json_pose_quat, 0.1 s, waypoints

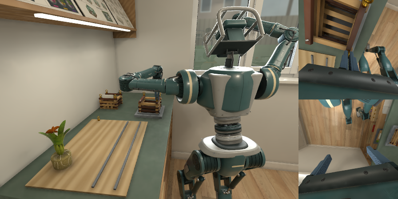R 302 -183 457, 0 0 -100, 0 100 0, 110. L 378 309 150, 1 1 -100, -24 -97 -1, 5. Base. Camera -757 493 550, 94 -10 -34, -12 -99 -2
{"right": {"position": [0.302, -0.183, 0.457], "rotation": [0.000, 0.000, 1.000, 0.000], "gripper": 0.110}, "left": {"position": [0.378, 0.309, 0.150], "rotation": [0.003, -0.992, 0.122, -0.002], "gripper": 0.005}, "base": [0.000, 0.000, 0.000]}

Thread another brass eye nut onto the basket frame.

{"left": {"position": [0.378, 0.311, 0.150], "rotation": [0.004, -0.963, 0.268, -0.003], "gripper": 0.000}, "base": [0.000, 0.000, -0.001]}
